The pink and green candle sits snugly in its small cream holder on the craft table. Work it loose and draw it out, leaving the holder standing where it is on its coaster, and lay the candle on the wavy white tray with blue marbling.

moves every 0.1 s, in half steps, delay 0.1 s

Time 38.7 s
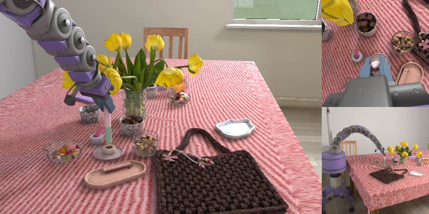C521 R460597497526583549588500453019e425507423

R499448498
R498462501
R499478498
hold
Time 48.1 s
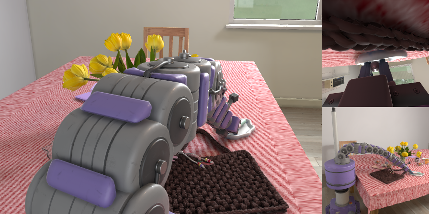C521 R568633532542560568415500553019e527563440

R501496497
hold
R497494495
R496484493
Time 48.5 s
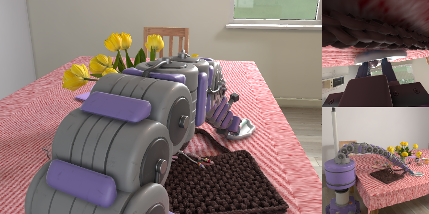C521 R568633532542560568415500553028e527563440

R493470490
R487452480498500501500
R482436469495500503500
R470430453488500508500
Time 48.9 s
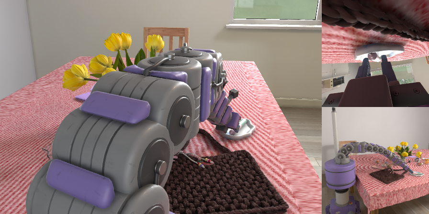C521 R567628530542560568415500553028e527556439

R462432441482500512500
R455436438482500512500
R455448446484500513500
R468462458488500510500
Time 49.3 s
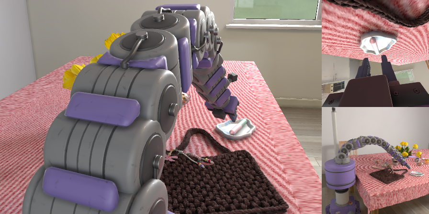C521 R561613520538569561415500553028e521532437

R475476473492500505500
R486488485495500503500
hold
hold
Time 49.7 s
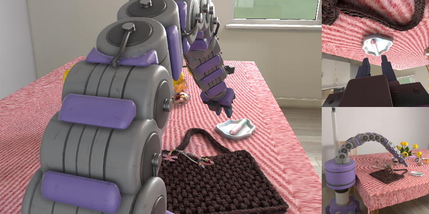C521 R556608513535575556415500553028e519523434

hold
hold
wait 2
R502496499
hold
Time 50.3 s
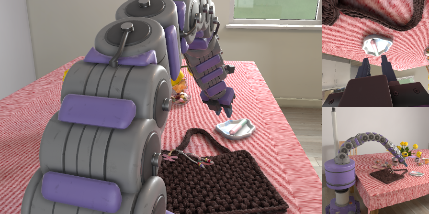C521 R556608513535575556415500553028e519523434

hold
hold
hold
hold
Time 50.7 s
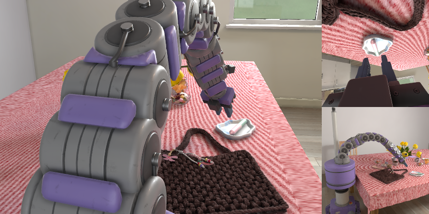C521 R556608514535575556415499553028e519523434

hold
hold
hold
hold
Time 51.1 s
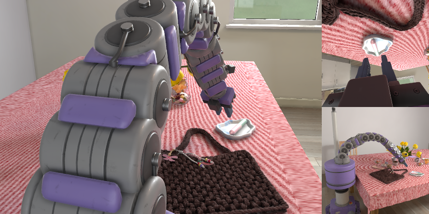C521 R556608514535575556415500553028e519523434

done
